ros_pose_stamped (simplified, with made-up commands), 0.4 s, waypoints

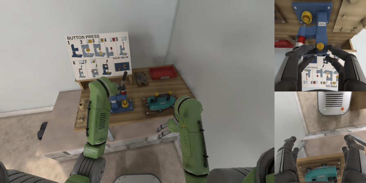R 335 -197 98, 0 0 -100, 0 100 0, 126, tips 18 -74 147, 18 74 147, -18 74 147, -18 -74 147. L 565 140 208, 66 7 -74, -11 99 -1, 34, tips 19 26 147, 18 -24 147, -18 -22 146, -18 23 146. Base. Camera 110 -2 705, 66 -2 -75, -3 -100 0
right_pose: {position: {x: 0.3352, y: -0.1968, z: 0.0980}, orientation: {x: 0.000, y: -1.000, z: 0.000, w: 0.001}}
right_gripper: {position: 0.1261}
right_thumb: {thumb_x: 0.0184, thumb_y: -0.0738, thumb_z: 0.1467}
right_index: {index_x: 0.0184, index_y: 0.0736, index_z: 0.1467}
right_middle: {middle_x: -0.0184, middle_y: 0.0736, middle_z: 0.1467}
right_ring: {ring_x: -0.0184, ring_y: -0.0736, ring_z: 0.1467}
left_pose: {position: {x: 0.5654, y: 0.1397, z: 0.2076}, orientation: {x: -0.054, y: 0.932, z: 0.017, w: 0.357}}
left_gripper: {position: 0.0339}
left_thumb: {thumb_x: 0.0185, thumb_y: 0.0259, thumb_z: 0.1467}
left_index: {index_x: 0.0184, index_y: -0.0240, index_z: 0.1467}
left_middle: {middle_x: -0.0184, middle_y: -0.0221, middle_z: 0.1462}
left_ring: {ring_x: -0.0184, ring_y: 0.0229, ring_z: 0.1460}
base: {forward: 0.0000, left: 0.0000, turn_left: 0.000}

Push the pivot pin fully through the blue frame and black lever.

right_pose: {position: {x: 0.3351, y: -0.1970, z: 0.0980}, orientation: {x: 0.000, y: -1.000, z: 0.000, w: 0.000}}
left_pose: {position: {x: 0.5582, y: 0.1386, z: 0.2162}, orientation: {x: -0.053, y: 0.932, z: 0.017, w: 0.357}}
left_gripper: {position: 0.0444}
left_thumb: {thumb_x: 0.0185, thumb_y: 0.0325, thumb_z: 0.1466}
left_index: {index_x: 0.0184, index_y: -0.0329, index_z: 0.1468}
left_middle: {middle_x: -0.0184, middle_y: -0.0348, middle_z: 0.1466}
left_ring: {ring_x: -0.0184, ring_y: 0.0326, ring_z: 0.1463}
base: {forward: -0.0001, left: 0.0000, turn_left: 0.000}
